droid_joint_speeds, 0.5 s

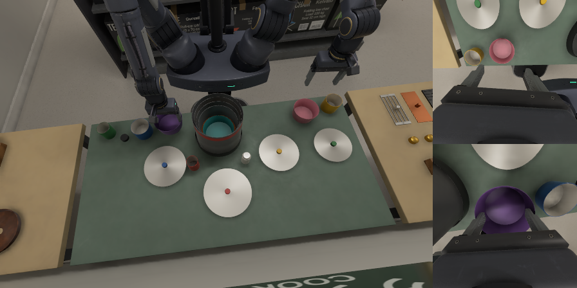R joints -26 32 -34 131 -7 20 3, 330 -217 94, 0 0 -100, 1 -100 0, 89. L joints -1 -7 -27 122 -25 57 -14, 276 380 237, 0 0 -100, 0 -100 0, 91. Torso joints 545. Base. Camera 773 17 831, -40 -3 -92, 1 100 -4

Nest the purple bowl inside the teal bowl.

[-0.70, -0.65, -0.28, -0.19, -0.30, 0.93, 0.44, 0.17, 0.00, 0.00, 0.00, 0.00, 0.00, 0.00, 0.00, 0.17, 0.000, 0.000, 0.000, 0.000]
